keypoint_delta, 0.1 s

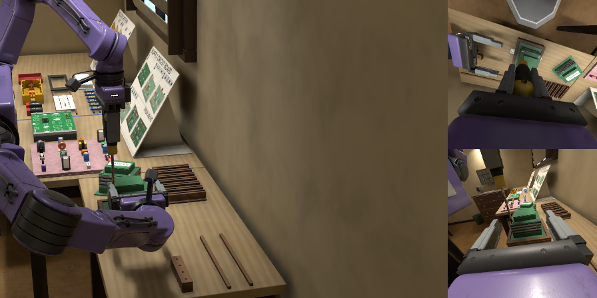R -195 669 1529, -27 0 96, 96 0 27, 94. L -254 558 1593, 1 100 0, -37 1 93, 31. Base. Camera 1591, 1 35 94, 100 -2 0

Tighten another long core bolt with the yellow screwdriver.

R500500500 L499502499522500474479501530 B500500500
